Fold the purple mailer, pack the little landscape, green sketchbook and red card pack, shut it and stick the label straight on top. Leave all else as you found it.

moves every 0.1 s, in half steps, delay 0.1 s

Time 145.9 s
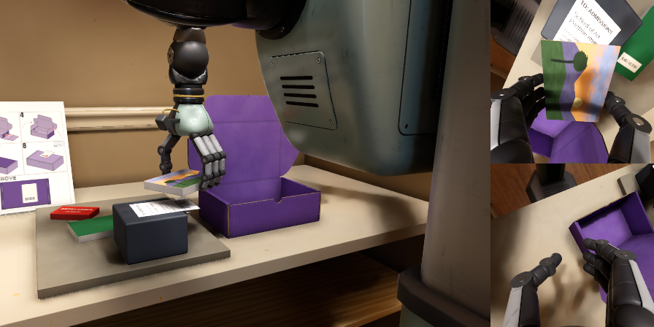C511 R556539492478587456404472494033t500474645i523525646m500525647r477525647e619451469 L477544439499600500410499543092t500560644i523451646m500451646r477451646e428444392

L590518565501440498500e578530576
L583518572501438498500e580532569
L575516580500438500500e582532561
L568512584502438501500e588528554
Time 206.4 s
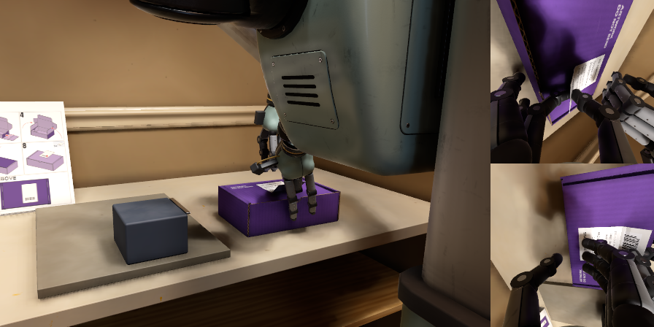C511 R518547489490598518545521413030t500476645i523524647m500523647r477523647e592445470 L528553466502571570465435567000t500506644i523422644m500494646r477422645e473449420

R494540500 L498498499
R499534496 L499498498
R501526496
R501516498
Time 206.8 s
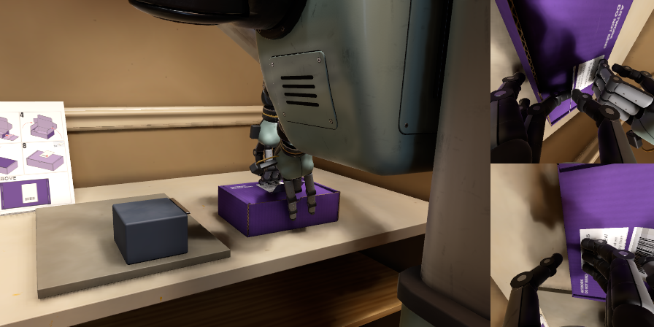C511 R516554489490598518545521413029t500476645i523522646m500522646r477523646e589451471 L528554466502571570465435567000t500506644i523422644m500493646r477422645e472449420

hold
L499496498500500500500
Ri500503501r500502501
L499500498
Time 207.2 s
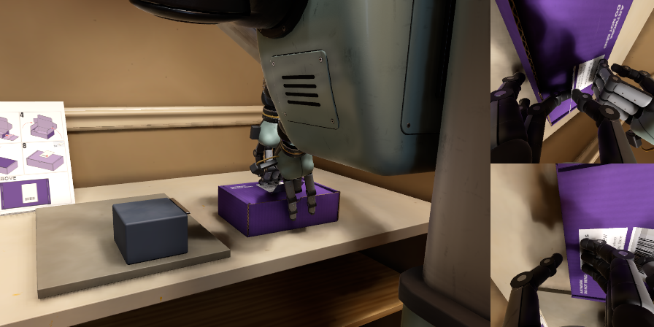C511 R516555489491598518545520413028t500476645i523521646m500521646r477522646e588451471 L528553466502571570465434567000t500506644i523422644m500493646r477422645e472449420

Ri500503502m500503502
Ri500504502r500503502
L498498499
Rm500504502 L498500499
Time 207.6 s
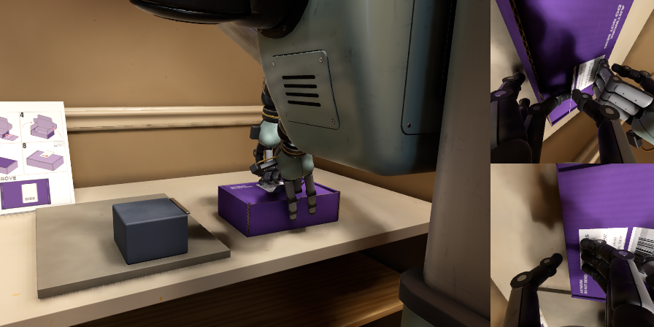C511 R516555489491598518545520413028t500476645i523521646m500522646r477522646e588451471 L528554466502571570465434567000t500506644i523422644m500494646r477422645e472449420

Ri500505502r500503502
Rm500504502
Rr500504502 Lt500489494m500516492
Ri500505502m500505502 Lt500490494i500501501m500514492
Lt500496497m500506497
Ri500506502 Lt500502500i500500499m500498500
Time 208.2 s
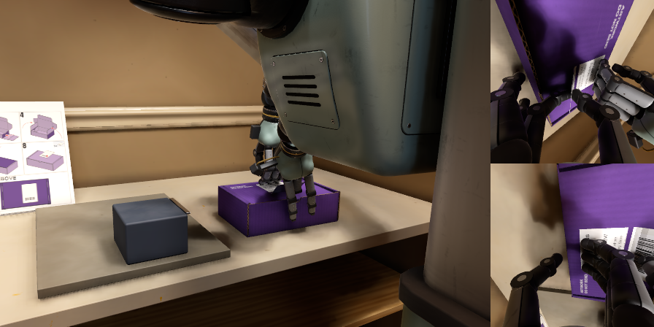C511 R516554489490598518545520413029t500476645i523522646m500522646r477522647e588451471 L528554466502571570465434567000t500506644i523422645m500494645r477422645e472449420

L499498498t500503500i500500499m500497501
Lt500503500m500497501
Rm500505502r500504501 Li500499500m500497500
Ri500506502 Lt500503500i500496499r500497499
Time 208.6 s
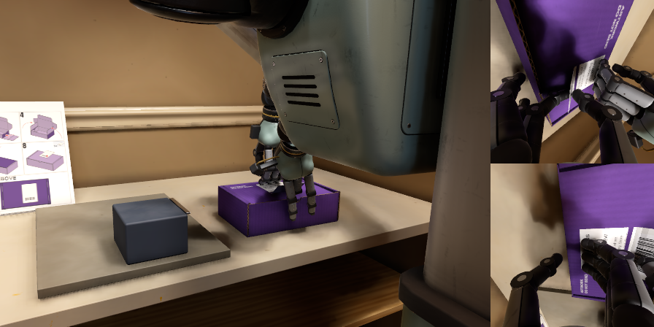C511 R516554490490598518545520413029t500476645i523522646m500522646r477522647e588451471 L528554466502571570465434567000t500509644i523422644m500491646r477422645e472449420

Lt500506500i500494498m500494500r500494497
Ri500506502 Lt500509500i500489494m500491500r500487492
Rm500505502r500504502 Lt500507501i500487492m500491501r500487492
Li500487492m500493500r500487491
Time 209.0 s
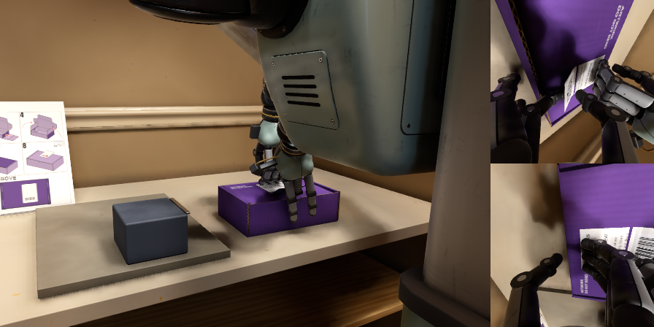C511 R516554490491598518545520413029t500476645i523522646m500523646r477523647e588451471 L528554466502571570465434567013t500515644i523414641m500484646r477414641e472449420

Ri500507503m500505502 L502498494i500490494r500488492
Ri500507502 L503496490i500493495r500491493
L506496487i500494495r500493495
Ri500506502 L506496485i500495496
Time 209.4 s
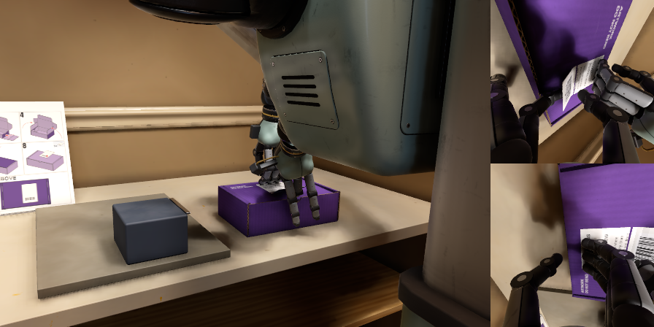C511 R516554490491598518545520413030t500476645i523523647m500523647r477523647e588451471 L528553466502571571465434567018t500518645i523402633m500482646r477400632e473449420

Rr500503501 L507496483
L509496484m500497500
L509496482r500498498
Rm500504501 L510494480r500498498
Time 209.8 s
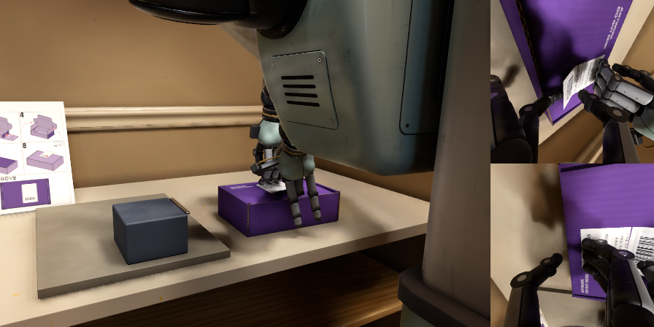C511 R516554490491598518545520413030t500476645i523523647m500524647r477524647e588451471 L528553465501571571465434566018t500518645i523397629m500482647r477399631e474449421

L513494477
L513492475
Ri500503501r500501500 L516492473m500498499
Rm500500501r500499500 L515492471t500501500
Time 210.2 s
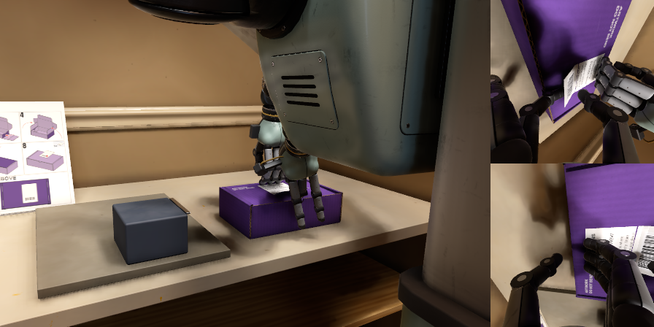C511 R516554489491598517545519413033t500476645i523527647m500527647r477526647e588451471 L529553461501570571465434566019t500518645i523397629m500481648r477399631e476449421

Ri500500501 L493482452488498497500t500504500m500495498
Ri500500501m500498500r500498500 L448466433478492498500t500508500m500493499
Ri500500501 L413460433470488498500t500510500m500492500e396444456
Ri500500501m500499500r500499500 L397460446468488497500t500512500m500491501e373446436
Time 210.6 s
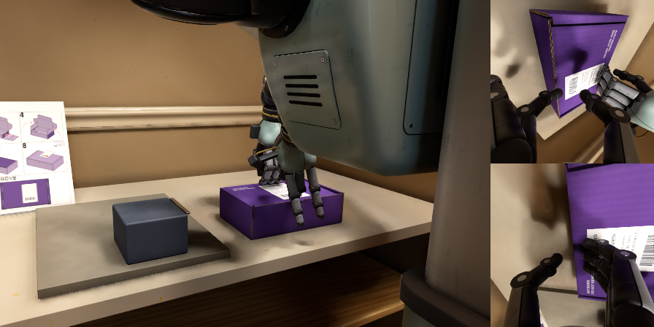C511 R516554489491598517545520413032t500476645i523525647m500525647r477524647e588451471 L524548450500578563462442572029t500522645i523397629m500476646r477399631e472445419

Rm500499501r500499500 L388460455466488494500t500511500m500492501e360454416
Ri500500501m500498501 L388460462468488495500
Ri500499501 L384460471468490497500m500497500
Rr500499500 L380462482470490498500
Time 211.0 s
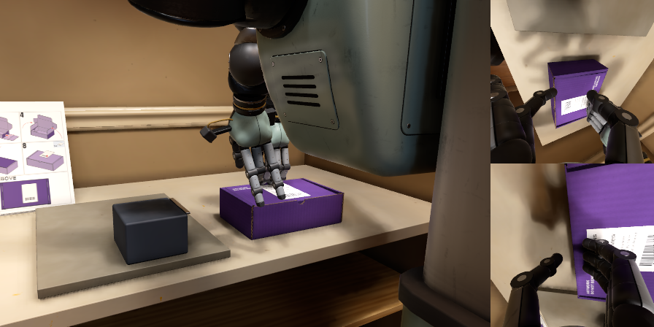C511 R516554489491598517545519413031t500476645i523525646m500525647r477524647e588451471 L500539440498590543454461580048t500533645i523397629m500468647r477399631e444435402

Rm500498501r500499500 L413474492478492496500
Rm500498501 L459488497488496497500
Ri500499501
Ri500499502m500498501
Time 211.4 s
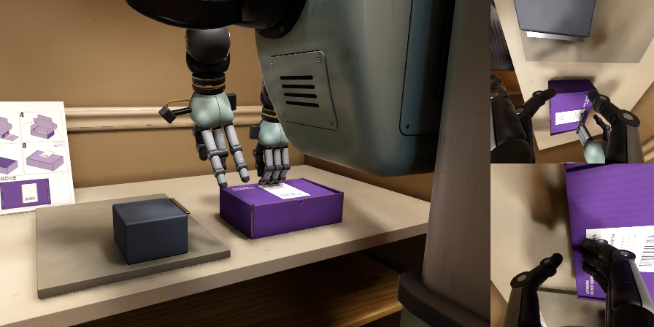C511 R516554489491598517545519413030t500476645i523524646m500524646r477523646e588451471 L485535438499595531450473582050t500534645i523397629m500467647r477399631e428434386

Rm500498501
L499500502
hold
L500502506
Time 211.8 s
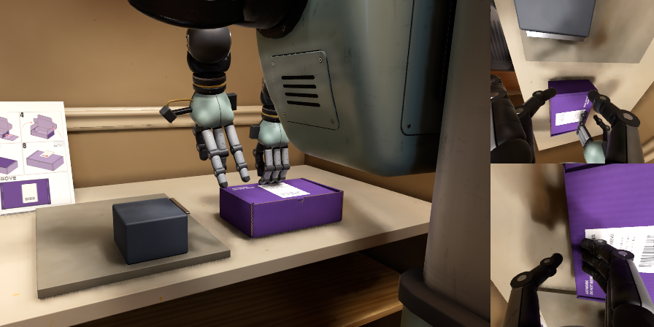C511 R516554489492598517545519413029t500476645i523522647m500522647r477522646e588451471 L485535438498595531450473582050t500534645i523397629m500467647r477399631e428434386

Rr500501500
hold
Ri500501501
hold
R501516502m500500501
R511514484
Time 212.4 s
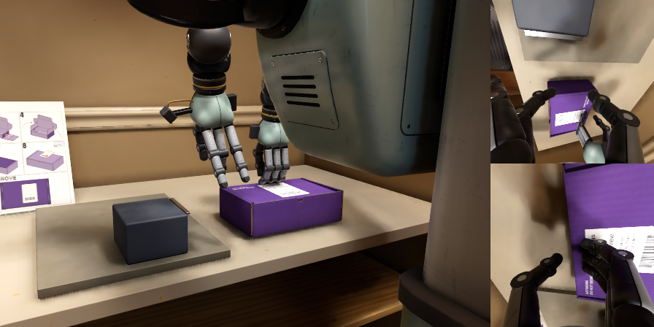C511 R516554489492598518545520413029t500476645i523522647m500522647r477522646e588451471 L485535439498595531450473582050t500534645i523397629m500467647r477399631e428434386

R523510465501498502500
R530508454m500503501
R531506451502498501500i500507502m500506501
R528506452i500508502m500507501r500505502
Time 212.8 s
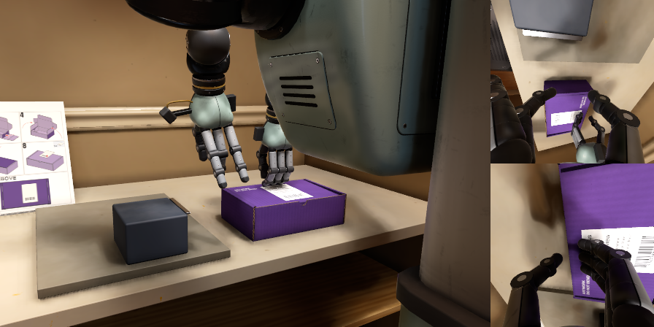C511 R519555484490598518545520413024t500476645i523518646m500518646r477520645e592451471 L484536439499595530450473582050t500534645i523397629m500467647r477399631e428434386

R526506453i500509502m500508501
R525508455i500510502m500509501r500506502
R525508455i500510502m500509502r500506502
R525510455i500511502r500507502e506498500
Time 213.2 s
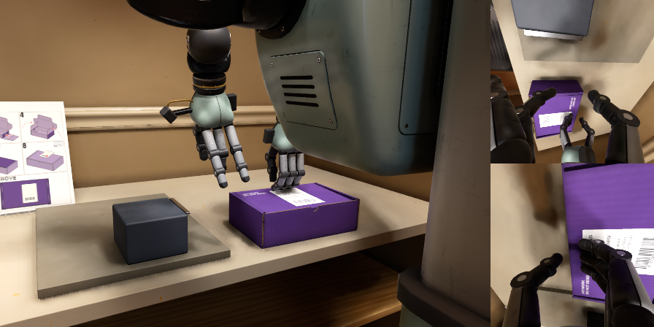C511 R524555475490598519546522414027t500476645i523519646m500520646r477520646e595450471 L485535439499595531450473582050t500534645i523397629m500467647r477399631e428434386

R527510456m500508502r500508502
R522510467i500512503m500509503r500508503
R513508483t500499501i500513503m500510503r500510503
R513476498495500496500t500495500i500517502m500514502r500514502
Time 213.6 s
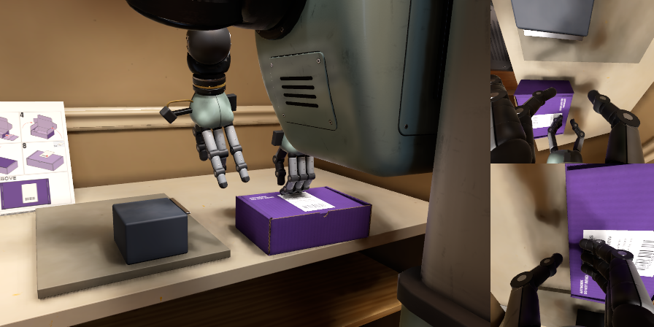C511 R528555467490598519546522414028t500476645i523520646m500522646r477521646e597449471 L485535439499595531450473582050t500534645i523397629m500467647r477399631e428434386

R523436509489500495500t500492500i500521501m500518501r500518501
R541418531487500494500t500491500i500510499m500510499r500510499
R565432548488500492500i500500499m500501499r500502499
R578454562488500492500i500495499m500496499r500497499e571482485
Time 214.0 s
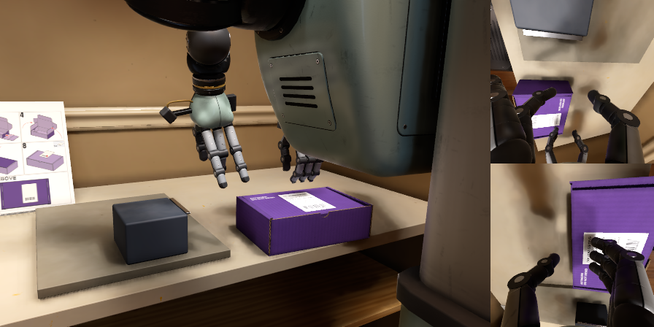C511 R533544470493599513546514413050t500470645i523539648m500537647r477536648e605443469 L485536439499595531450473582050t500534645i523397629m500467647r477399631e428434386

R580472569489500495500i500495499e565492485
R581482573491500495500e558498485
R581486573493500496500i500498500
R580490571495500496500r500499500
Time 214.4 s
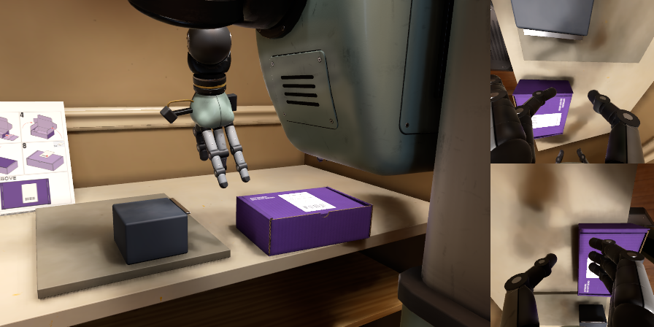C511 R551537485497600504547505412050t500466645i523534646m500534647r477534647e620441466 L485536439498595531450473582050t500534645i523397629m500467647r477399631e428434386

R580494569495500496500
R554496545497500497500
R520498516
L499500498
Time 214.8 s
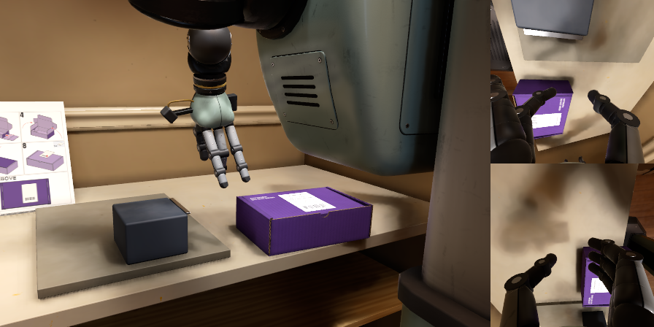C511 R566536498499600499547500412050t500466645i523533647m500533646r477533647e628443463 L485535439498595531450473582050t500534645i523397629m500467647r477399631e428434386

hold
hold
hold
L544504484496486493500e525496528
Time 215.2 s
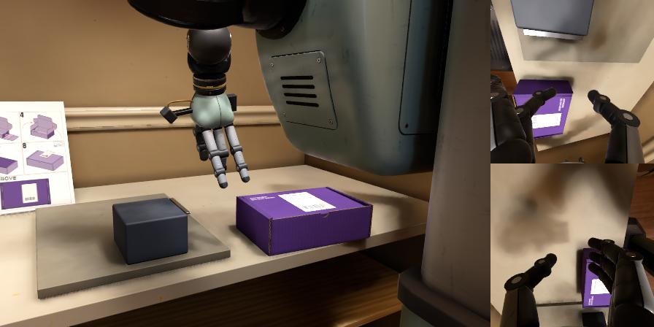C511 R566536499500600500547500412050t500466645i523533647m500533646r477533647e628443463 L485536439498595531450473582050t500534645i523397629m500467647r477399631e428434386

L586510468492474485500e545500552
L606514464489470480500e554506559
L606518464490470478500
L602520465493470481500
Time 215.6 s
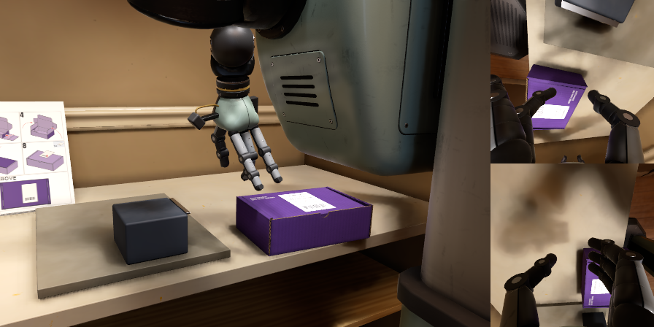C511 R566536499500600500547500412050t500466645i523533647m500533646r477533647e628443463 L500538434503597526435482574050t500534645i523397629m500467647r477399631e436434395

L602524465495472482500
L600524464500478485500
L598526462505482489500e592518557
L600530462507484490500e609520556
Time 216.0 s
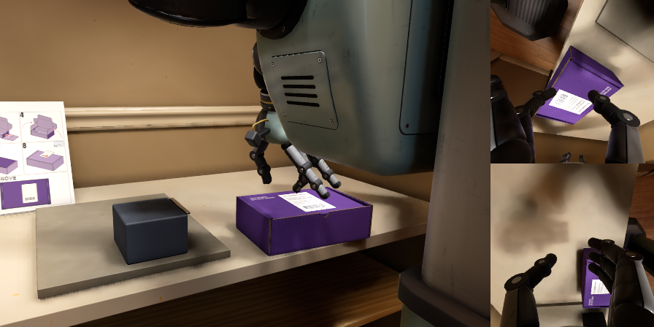C511 R566536499500600500547500412050t500466645i523533647m500533646r477533647e628443463 L522543427510596524420494560050t500534645i523397629m500467647r477399631e451438408

L599536468509484490500
L592550485509482490500
L579564502512484489500
L564580516514486487500e565588529
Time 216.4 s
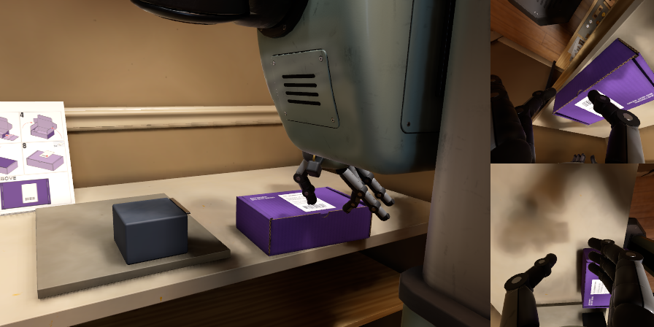C511 R567536499500600500547500412050t500466645i523533647m500533646r477533647e628443464 L544552422513594531413496549050t500534645i523397629m500467647r477399631e476445420

R491498495t500502500i500498500m500498500r500498500 L545584525514488487500e523624523
R454504487506502502500t500505500i500495500m500495500r500495500 L513556535517492490500e482610513
R413512477512504503500m500492500r500495500 L484522541521494493500e456572500
R397518468511504505500t500505500i500495500m500495500r500495500 L471508544521496493500e450538494
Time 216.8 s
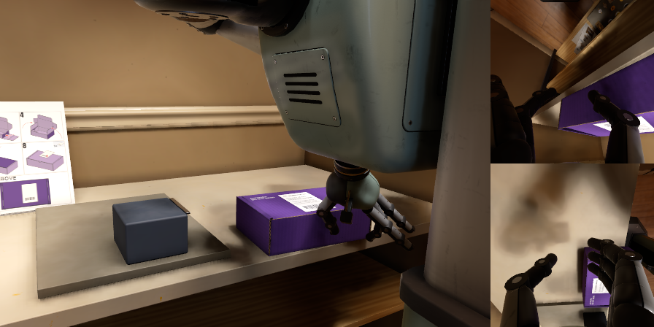C511 R563536498499600502546502411047t500467645i523531647m500532647r477532647e625442464 L555567428518589542409499541050t500534645i523397629m500467647r477399631e484466424

R397520466512504508500t500505500i500495500m500495500r500495500 L472506546521496491500e454518495
R405526460513504506500t500505500i500495500m500496500r500495500e431512516 L474504547523494492500
R404524456513504506500t500504499i500498499m500498499r500498499e425504514 L476502547523494494500
R405530454512502508500t500513496i500494498m500493498r500493498e421510513 L477506545521494493500t500502500
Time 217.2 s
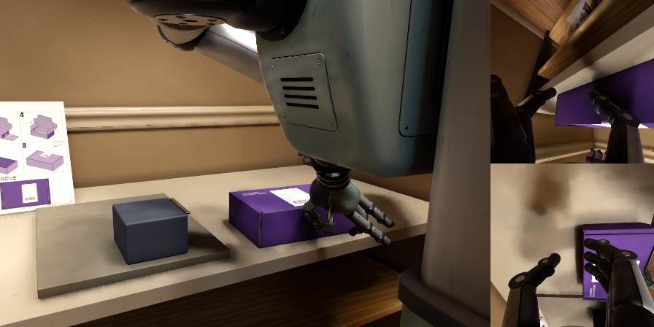C511 R541541491495599511543512411035t500473645i523525647m500525647r477526647e611444468 L549568438520580557407498537049t500534645i523397629m500467647r477399631e475472423

R415530457512502508500t500501500i500499500m500500501r500499500 L476504541521494493500
R446518472t500506499i500497500m500497500r500496500 L485500525
R482506489t500496502i500501501m500501501r500501501 L494500507
hold
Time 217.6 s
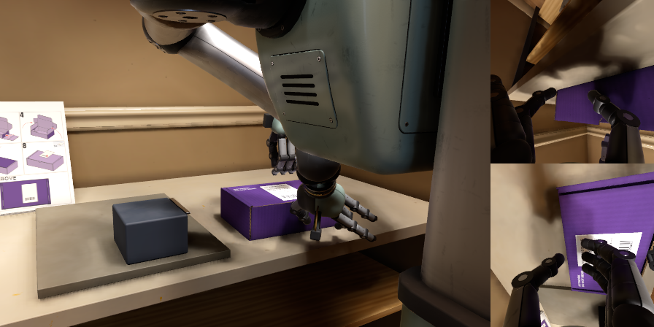C511 R523547484492598519541521411026t500478644i523522646m500523646r477522646e596446470 L544569447521571567406496533050t500534645i523397629m500467647r477399631e470473422

Lt500502500
hold
hold
L499496496
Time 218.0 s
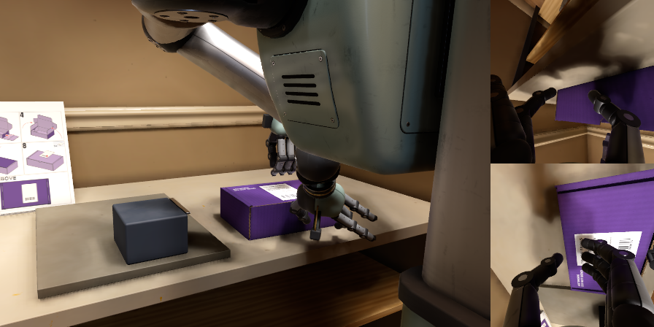C511 R524547484491598519541521411029t500476645i523523646m500522646r477522646e596446470 L545569447521571567406496533050t500535645i523397629m500467647r477399631e470472422

L500496494
hold
Lt500499500
L501498496
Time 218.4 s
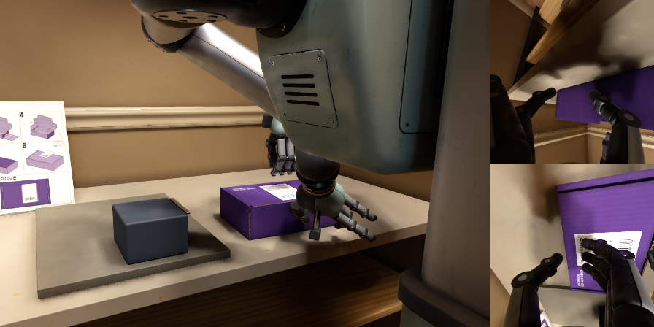C511 R524547484491598519541521411029t500476645i523523646m500522646r477523646e596446470 L544569447521571567406496533051t500535645i523397629m500467647r477399631e470472422

hold
R494504498
R480526505 L498498499
R473542509500498500500 L495498503502498499500
R479538507 L493498504
R495522496 L495498503500498500500
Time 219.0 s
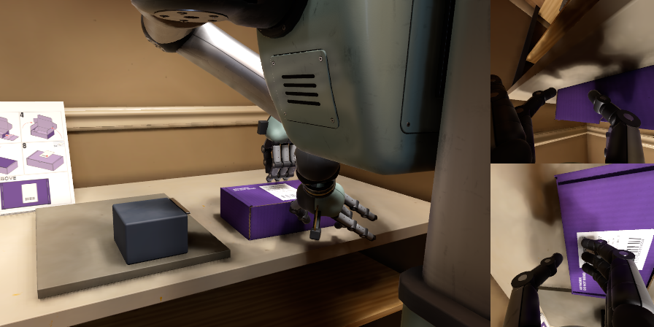C511 R520552485491598518542520411029t500476645i523523646m500522646r477523646e592449471 L544569447521571568405497532050t500535645i523397629m500467647r477399631e469472422

R507508481 L498496501
R516508467m500502501
R519506464r500503501 Lt500502501
R519506462i500504502m500505502r500504502
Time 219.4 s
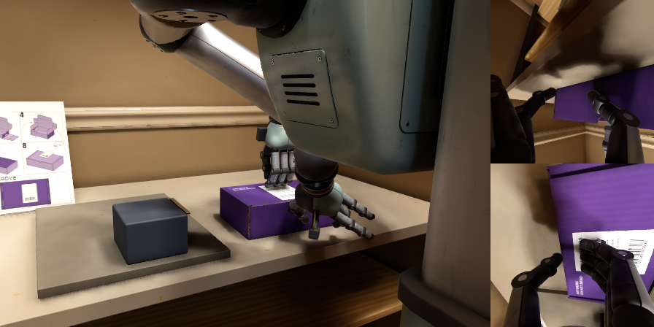C511 R521555482491598519542521412026t500476645i523520645m500520645r477520646e592451472 L544569448520571568405497532049t500533645i523397629m500467647r477399631e469472422

R517506461i500505502m500506502r500505502 Lt500503501
R517506461i500506502r500506502e504496499
R519506462m500507502
R519506462i500507502r500507502 Lt500504501
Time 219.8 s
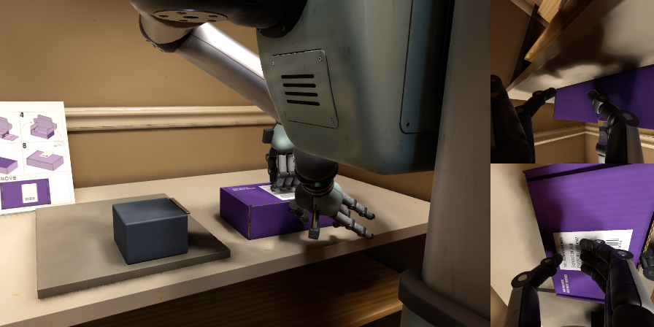C511 R524555475490598519542521412026t500476645i523520646m500520646r477520646e595450471 L544569448520571568405497531048t500533645i523397629m500467647r477399631e469472422

R519506462m500508502
R519508462i500508503m500508502r500507502
R519508462m500508502r500507502 Lt500505500
R518508466r500508502
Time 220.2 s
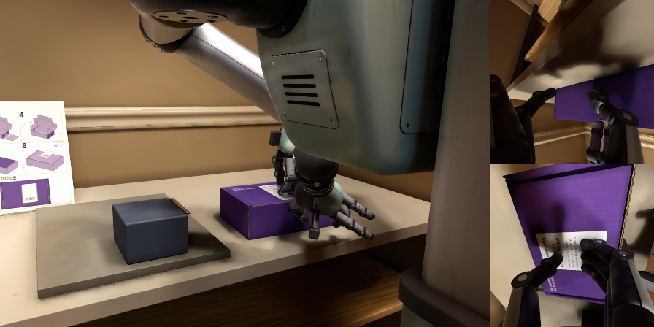C511 R527555468490598519542521412028t500476645i523521646m500521646r477521646e596450471 L544569448520571568405497532049t500533645i523397629m500467647r477399631e469472422

R510508478i500508502m500508502
Ri500509502r500507501 Lt500505500
Rr500507501
R504508495i500509502 Lt500505501
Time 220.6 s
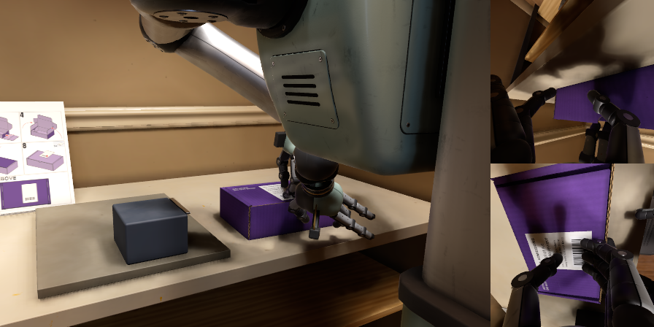C511 R529555464490598519542521412029t500476645i523522647m500523646r477523647e597450471 L544569448520571568405497532049t500534645i523397629m500467647r477399631e469472422

Lt500506501
R505508491i500509502
R509494492499500498500t500497500i500511501m500509501r500507501
R515454498491500495500t500494500i500516501m500513501r500511501
R522418517485500494500t500491500i500514500m500512500r500510500 L496488493495502503500t500507500m500498500
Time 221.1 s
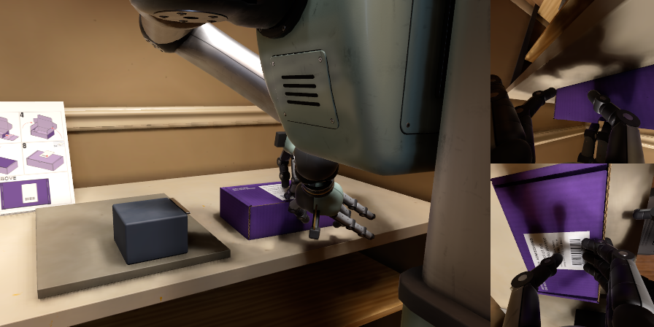C511 R530555463492598518542520411033t500475645i523526647m500527647r477527647e597449471 L544569448520571568405497532050t500535645i523397629m500467647r477399631e469472422

R542420543484498491500t500489500i500507499m500507499e559458484 L491454473481508507500t500510500m500494500
R560444567484500491500t500489500m500504499r500505499e563474485 L477426458468514512500t500511499m500491500
R570464576483500493500e560490488 L449424454468516512500t500506500m500492500
R574476575487500494500e555498489 L427434456473516509500t500501500
